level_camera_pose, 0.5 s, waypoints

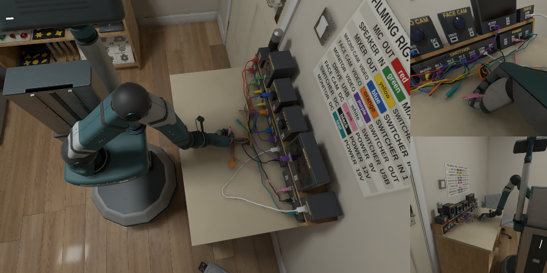R 144 984 425, 46 58 67, 82 0 -57, 1, tips 15 35 124, 16 59 125, 7 44 69. Base. Camera 996, 3 92 38, 100 -4 0
R536746356546558567582500443001t500500500i500500500m500500500 B500500500

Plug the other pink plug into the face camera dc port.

R536744356547558567582500443000t501511497i502490496m500500495
